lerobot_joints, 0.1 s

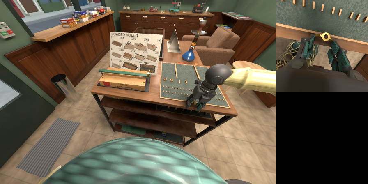R joints 137 67 46 139 101 78 -107, 485 -282 21, 1 0 -100, -15 -99 0, 51. Torso joints 505. Camera 128 9 492, 66 9 -74, 13 -99 0
{"j1.pos": 137.3, "j2.pos": 66.9, "j3.pos": 46.2, "j4.pos": 139.0, "j5.pos": 101.3, "j6.pos": 78.0, "j7.pos": -107.3, "grip.pos": 45, "t1.pos": 505.3}

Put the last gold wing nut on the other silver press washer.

{"j1.pos": 138.0, "j2.pos": 66.3, "j3.pos": 46.7, "j4.pos": 137.7, "j5.pos": 103.8, "j6.pos": 79.2, "j7.pos": -108.4, "grip.pos": 41, "t1.pos": 505.4}
